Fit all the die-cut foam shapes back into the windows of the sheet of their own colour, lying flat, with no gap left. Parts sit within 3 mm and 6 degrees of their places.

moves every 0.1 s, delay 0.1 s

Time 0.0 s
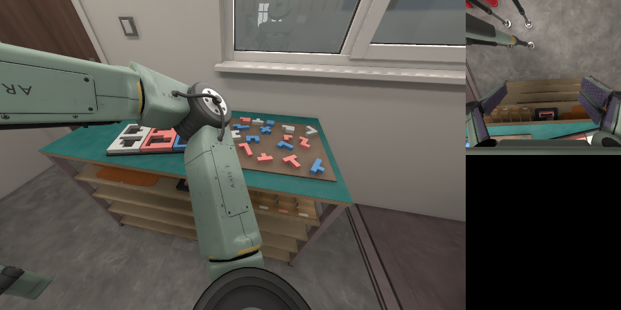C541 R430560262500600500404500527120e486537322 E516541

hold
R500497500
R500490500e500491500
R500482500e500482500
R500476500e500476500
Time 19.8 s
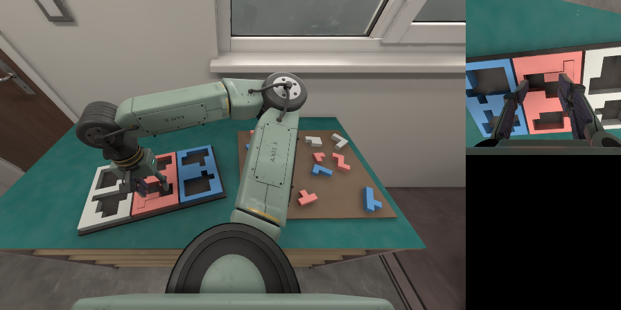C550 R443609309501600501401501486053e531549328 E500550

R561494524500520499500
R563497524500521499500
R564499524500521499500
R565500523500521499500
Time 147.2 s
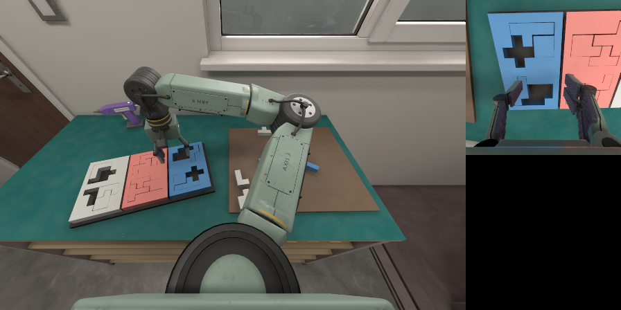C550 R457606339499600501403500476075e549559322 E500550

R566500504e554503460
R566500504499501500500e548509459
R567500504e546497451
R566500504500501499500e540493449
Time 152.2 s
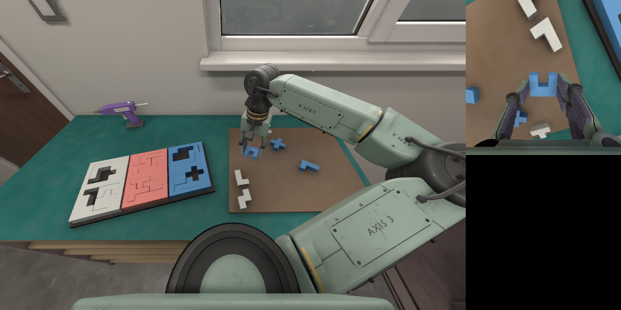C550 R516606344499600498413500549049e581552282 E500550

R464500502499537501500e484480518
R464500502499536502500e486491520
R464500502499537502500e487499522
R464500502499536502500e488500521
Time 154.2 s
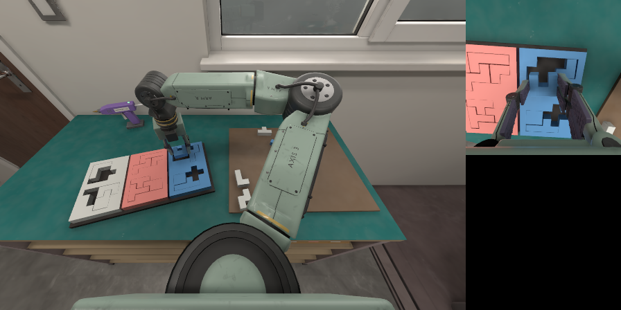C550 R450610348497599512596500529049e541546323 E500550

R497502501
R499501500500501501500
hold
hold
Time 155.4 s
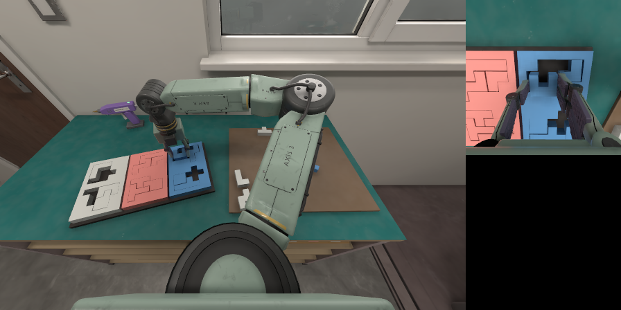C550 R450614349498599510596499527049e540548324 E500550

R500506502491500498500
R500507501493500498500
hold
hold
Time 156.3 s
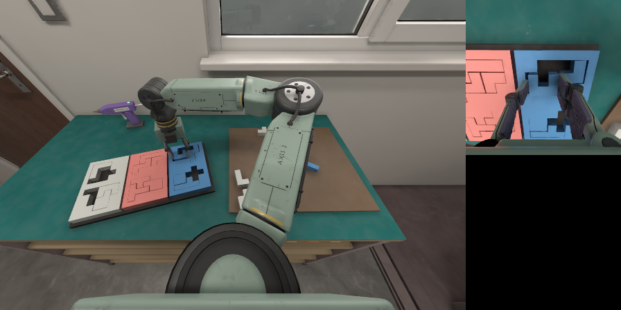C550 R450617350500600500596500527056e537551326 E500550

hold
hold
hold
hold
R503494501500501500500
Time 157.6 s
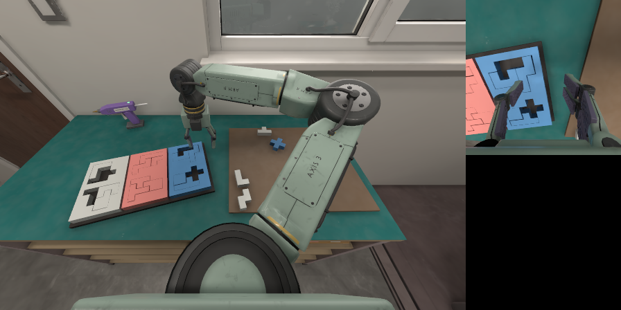C550 R479606355500600501600500504073e559546310 E500550

R562499512499514500500e533506469
R564500512499514499500e530506469
R564501512500514499500e526506470
R562500511500513499500
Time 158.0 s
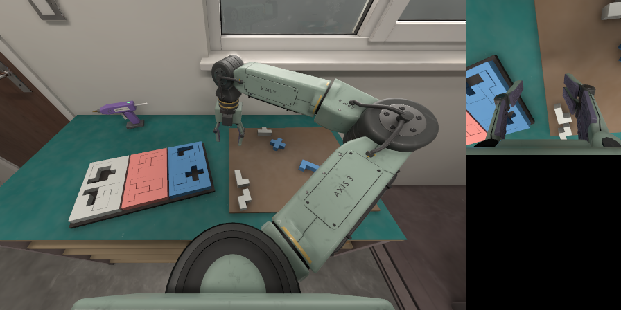C550 R505606359500600500599500485073e571548297 E500550

R562500512500514500500
R563502512500514500500
R563504511500514499500
R559506510500512499500
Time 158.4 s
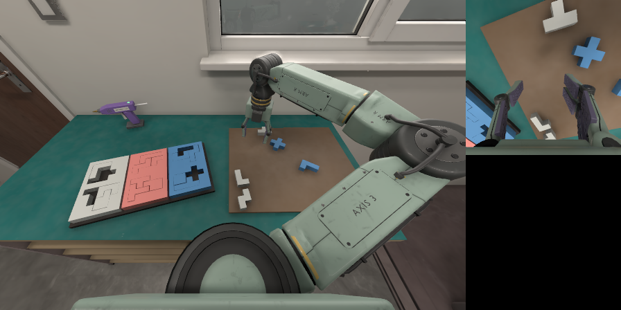C550 R531606364499600500594501466073e579550287 E500550

R553508510500511499500
R542510508500509500500
R531510506500507499500
R520508504501505499500
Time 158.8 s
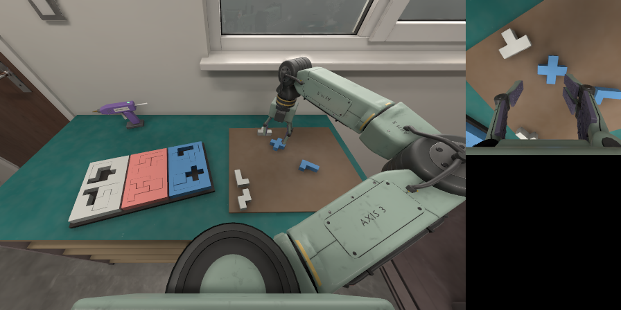C550 R549610367499600500589501454073e582553283 E500550

R513506502
R506503501
R502501501500501500500
hold
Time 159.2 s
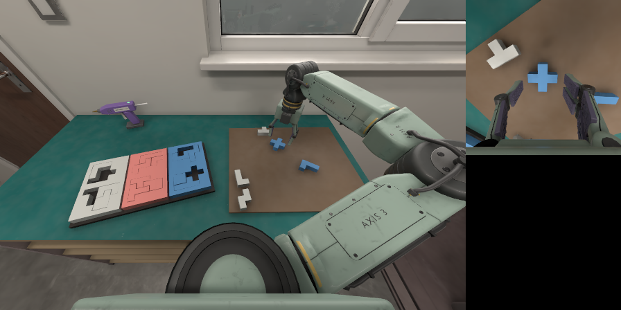C550 R552612368500600501587501451073e582554282 E500550

hold
R499507501500500499500
R499513501
R499517501
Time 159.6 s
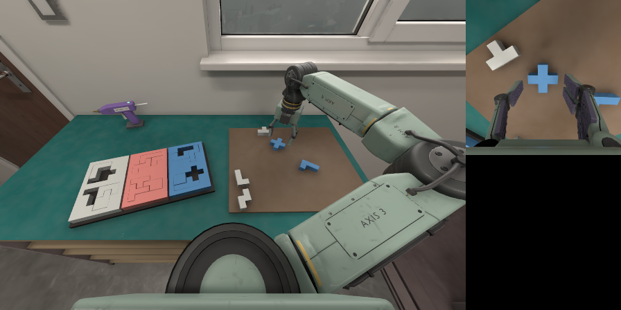C550 R552614368500600500587500451073e582554283 E500550

R499516500
R499513500
R500509500
hold
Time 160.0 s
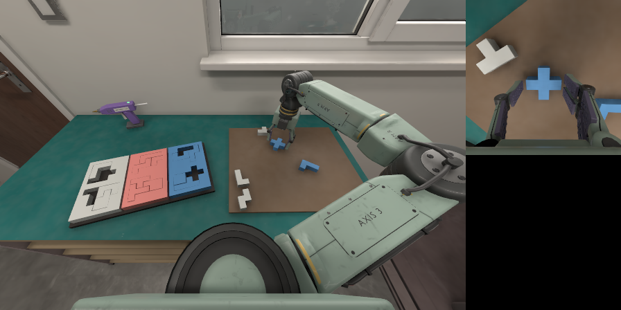C550 R552619368500600500587500451073e583557283 E500550

hold
hold
R500500500500500500476
hold
hold
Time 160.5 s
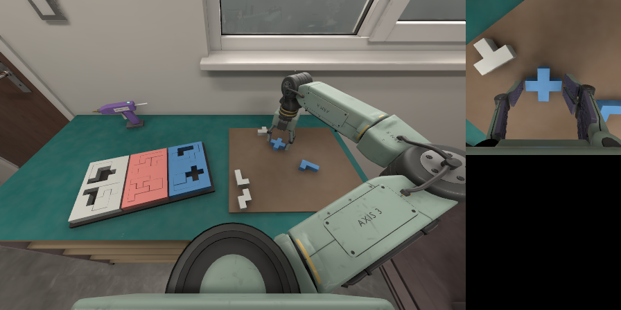C550 R552620368500600500587500451071e583557283 E500550

hold
hold
hold
hold
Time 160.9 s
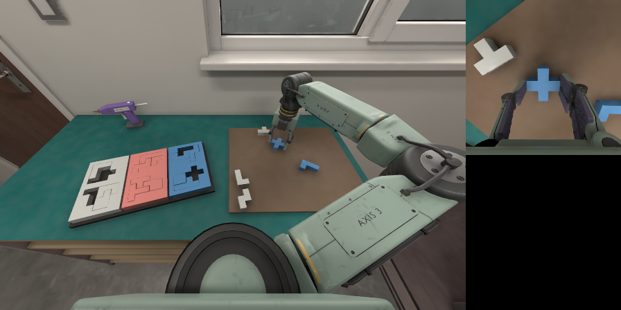C550 R552620368501600500587500451055e583557283 E500550

hold
hold
hold
R500492500500500500497
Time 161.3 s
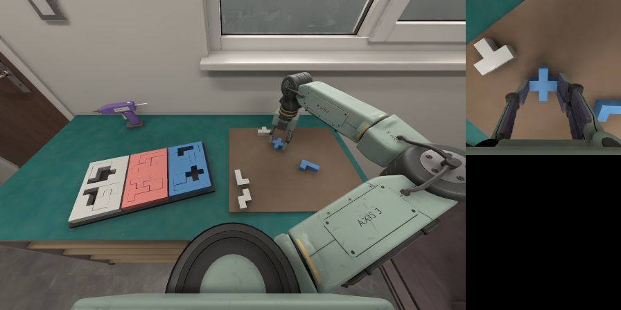C550 R552620368500600500587500451050e583557283 E500550

R499484500
R498477497500502500496
R494476493499504500500
R487479486499508501500
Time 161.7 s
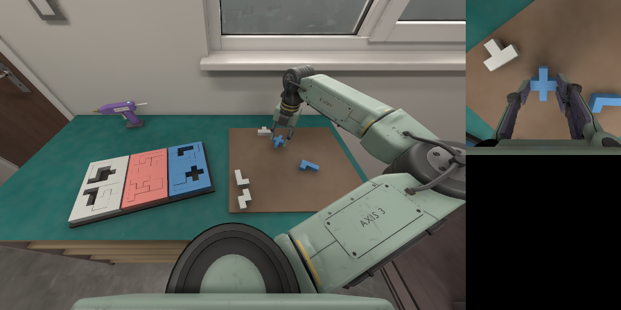C550 R551612367500600500586500448046e582553282 E500550

R479483477498513501500
R471487467497519502500
R465491460497523503500
R460496455497526504500e504491479
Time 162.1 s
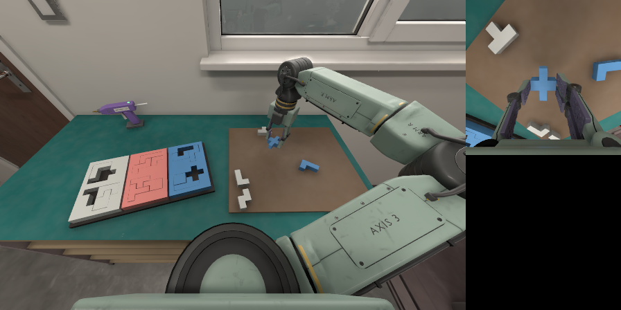C550 R540606355498600498571500429046e582547275 E500550

R459501454497526504500e508506482
R460505455497526504500e508510484
R465506460497523504500
R472506468498519504500
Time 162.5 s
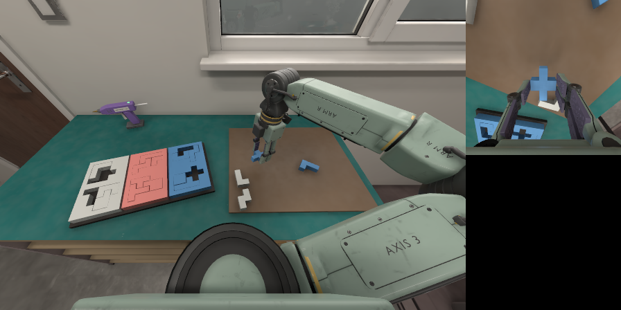C550 R524607337492600497542500409046e585547268 E500550

R478507476498514503500
R485506484499509502500
R491505490499506502500
R496502496
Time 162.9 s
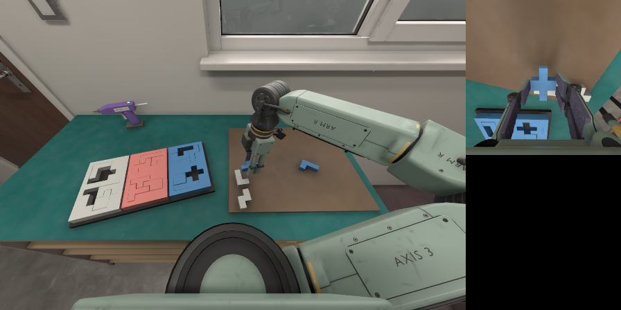C550 R517610329489599497527500404046e585546264 E500550

R499501499
hold
hold
B500502500
B500506500
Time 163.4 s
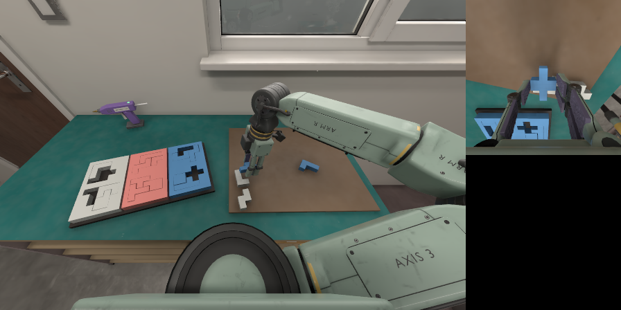C550 R517610329488599497526500404046e585546264 E500550

B500513500
B500520500
B500528500
B500533500
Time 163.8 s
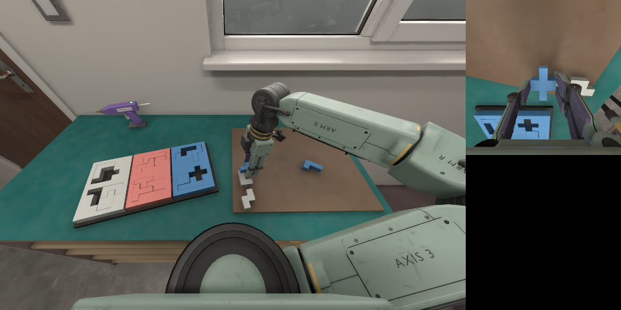C550 R517610329488599497527500404046e584546264 E500550

B500538500
B500540500
B500542500
B500543500
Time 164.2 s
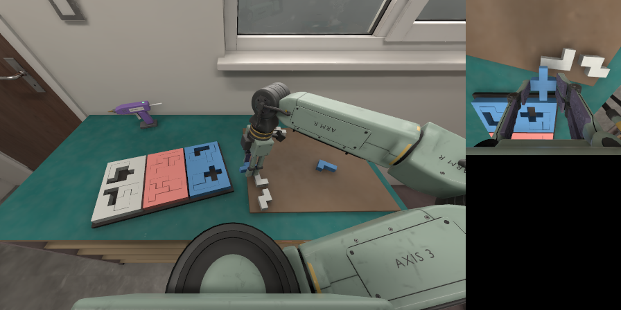C550 R517610329488599497527500404046e583546264 E500550

B500543500
B500540500
B500537500
B500533500
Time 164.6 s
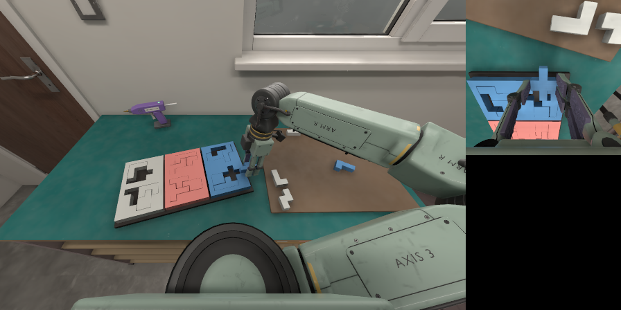C550 R517610329488599497527500404046e583546264 E500550

B500527500
B500521500
B500514500
hold
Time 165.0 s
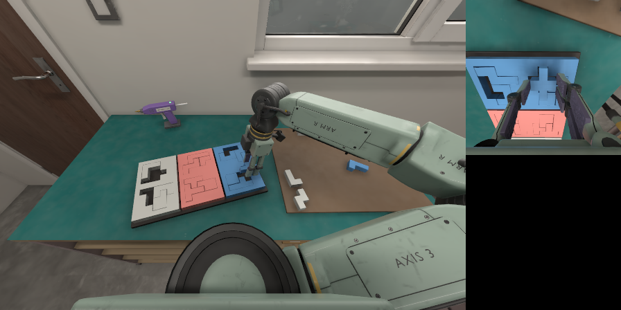C550 R517610329489599497527500404046e585546264 E500550

hold
hold
hold
hold
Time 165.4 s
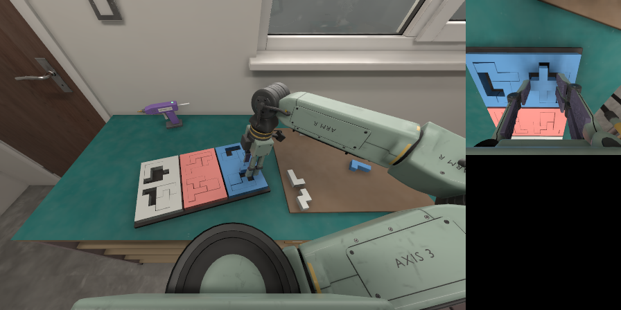C550 R517610329488599497527500404046e585546264 E500550

R500504499
R500508499500501499500
R500510499
R500509500
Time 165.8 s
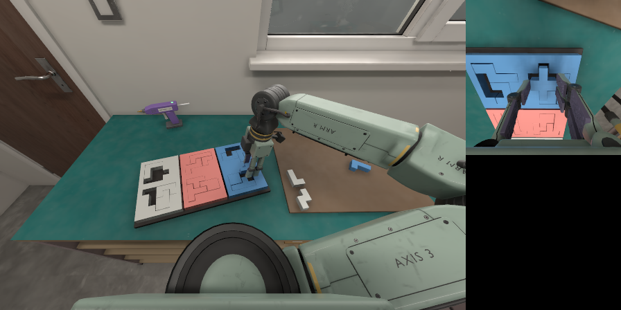C550 R517612329489599497526500403046e585547265 E500550

R501506500
R502502500501500499500
R500502500502500495500
R498503500502500491500e496495512
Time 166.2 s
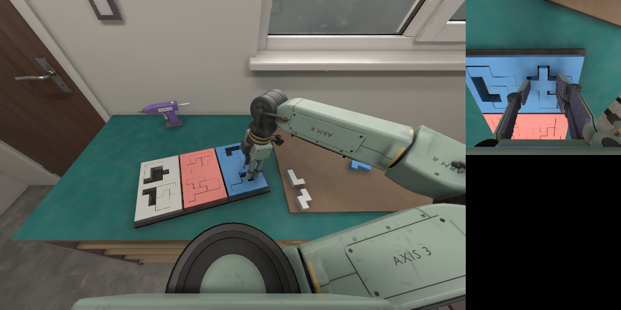C550 R518614329490600498526500403046e585546265 E500550

R498506500502500491500e498503514
R498506499502500494500e500507511
R499504499
hold
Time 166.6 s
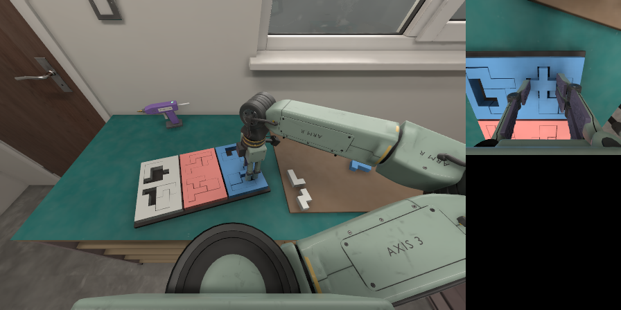C550 R517616329501600501526500403046e584547269 E500550

hold
hold
R500500500500500500527
hold
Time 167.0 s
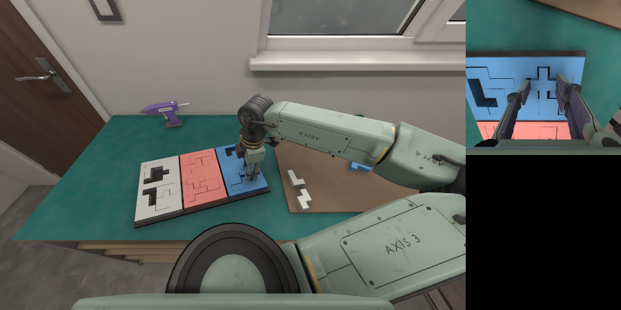C550 R517617329501600501526500403046e584547270 E500550

hold
hold
hold
hold
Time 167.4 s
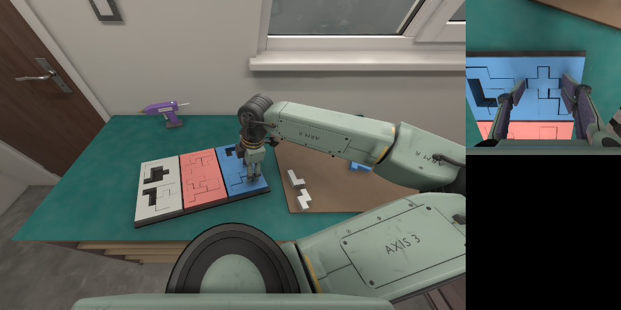C550 R517617329501600501526500403073e584547270 E500550

hold
hold
R503494500500499500500
R507487501
R516482502500497500500
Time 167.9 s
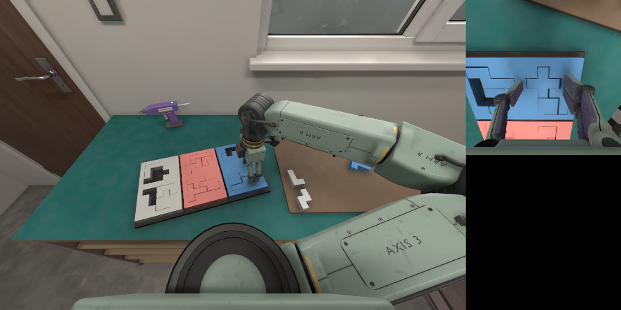C550 R517615329501600501526500404073e585547269 E500550

R526482503499495500500
R540484504500492500500
R550487504500490500500
R556491505500489500500
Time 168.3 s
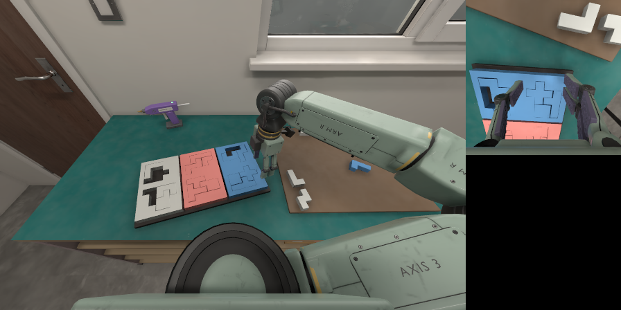C550 R533608330501600501536500407073e587549258 E500550

R560493506500489500500e507517474
R562497506500488499500
R563499505500488499500
R562500505500488499500
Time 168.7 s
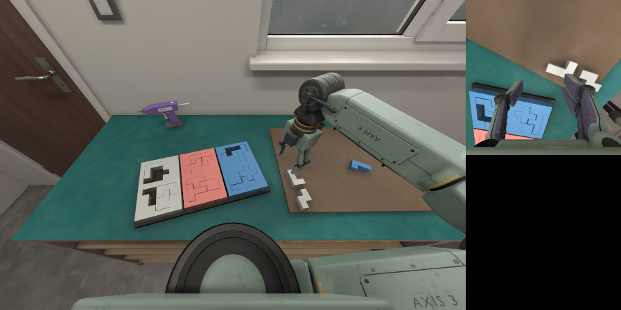C550 R554605332500600501550500413073e589554250 E500550

R561500506500489499500
R562501506500488499500
R562501506500488499500
R561501506500488499500
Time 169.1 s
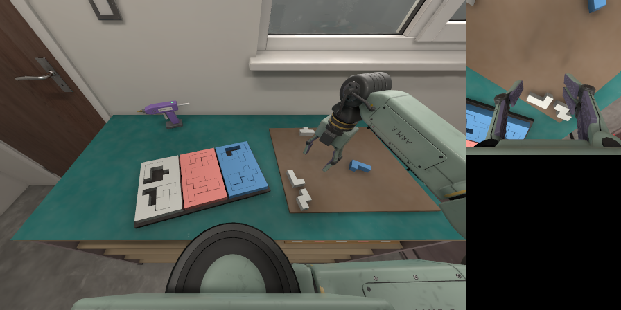C550 R579605334500600500563500423073e590558245 E500550

R562500507500488499500
R562502507500488499500
R561504506500489499500
R555506506500490499500
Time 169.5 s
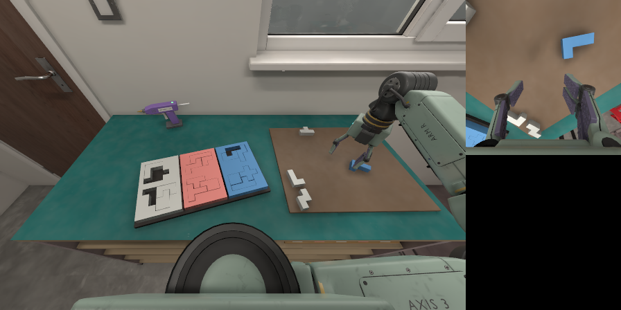C550 R607606336499600500577501436073e591561249 E500550

R551508505500490498500
R542510505500492498500
R531510504501494498500
R520508503501496499500
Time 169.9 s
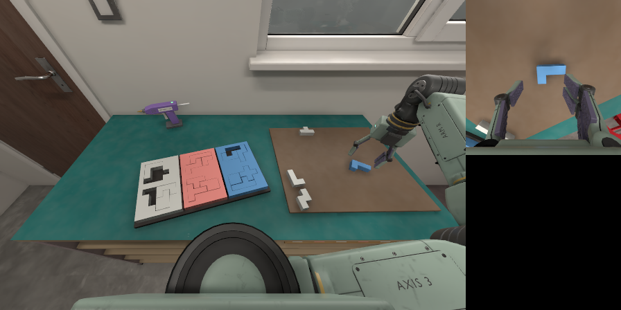C550 R623609338499600499583500444073e591562254 E500550

R512506503
R506503502500499499500
hold
hold
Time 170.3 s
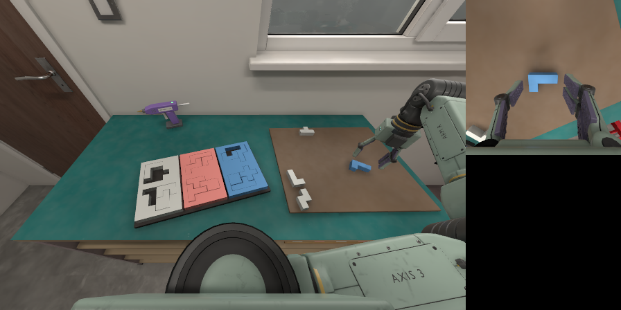C550 R628611338500600500585500447073e591564257 E500550

hold
R499507501
R499514501
R499518501
R499517500501500499500
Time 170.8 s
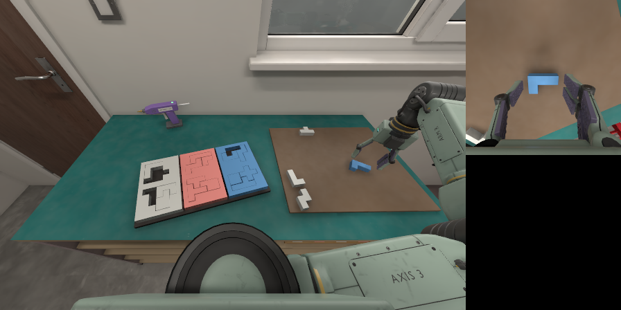C550 R628615339500600500585500447073e591566257 E500550

R499513500
R500509500
hold
hold
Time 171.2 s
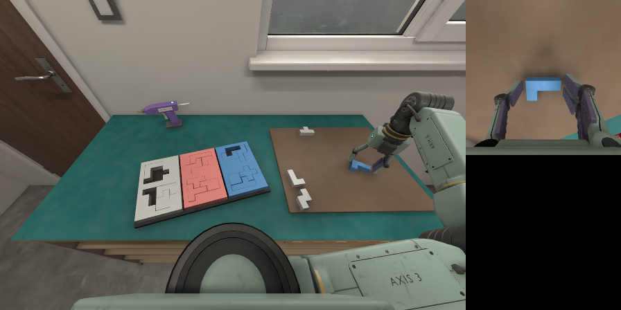C550 R628619339501600501585499447073e592568255 E500550

hold
R500500500500500500476
hold
hold
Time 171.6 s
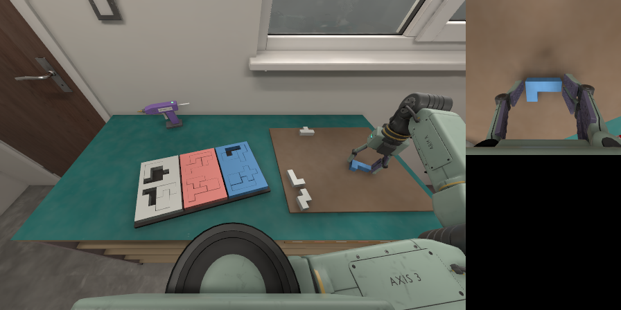C550 R628620339501600501585499447065e592568255 E500550

hold
hold
hold
hold
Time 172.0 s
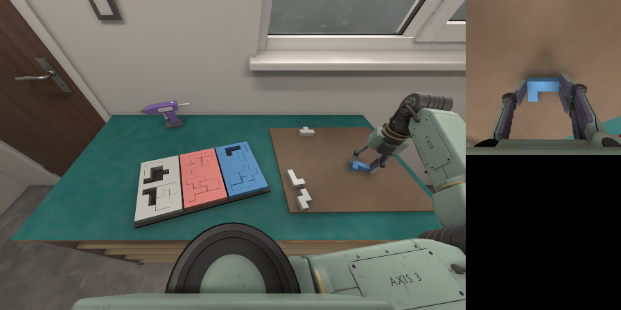C550 R628619339501600501585499447053e592568255 E500550

hold
hold
hold
R500493500500500500497
R499484500500500500496
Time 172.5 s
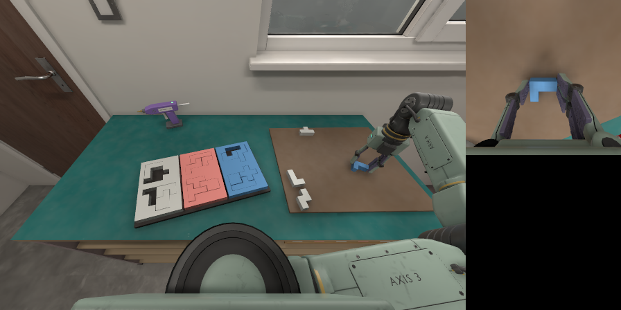C550 R628619339501600501585499447050e592568255 E500550

R497477501500499500509
R492476502499498500500
R482479503499496501500
R470483505499495501500e499495498
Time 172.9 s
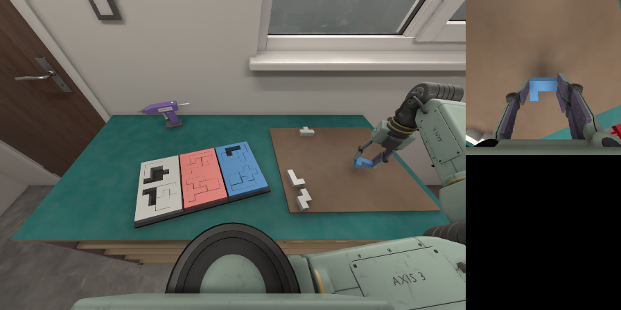C550 R625611339501600500586499448050e591563256 E500550

R458487506499492501500
R449492508499490501500
R443495510499489501500e498490500
R440498510498489501500e497485504
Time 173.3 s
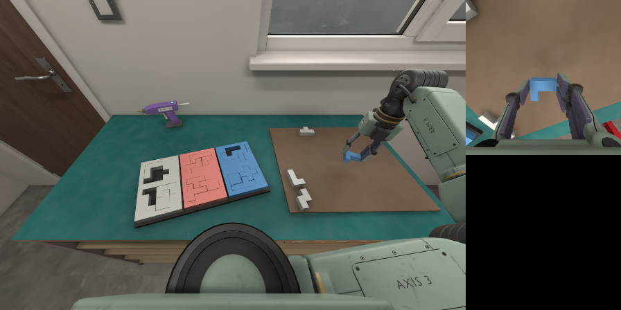C550 R608606342500600499591499459049e591561255 E500550

R437499510498488501500e496484509
R437500510498488502500e497492512
R438501510498488502500
R439500511498488501500
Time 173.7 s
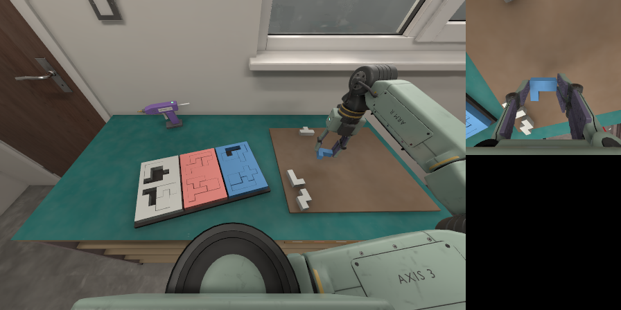C550 R585606345500600497596499472049e589557258 E500550

R439500510498489501500
R438500510498489501500
R437500510498488501500
R438499511499488501500
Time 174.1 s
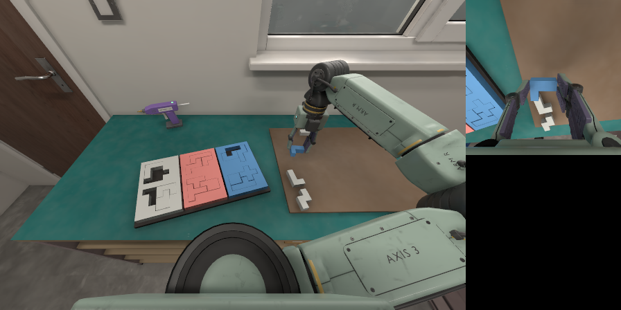C550 R557606350500600494600499490049e586554271 E500550

R439499510499488501500
R439500510498488501500
R438502510498488501500
R439503510498489500500
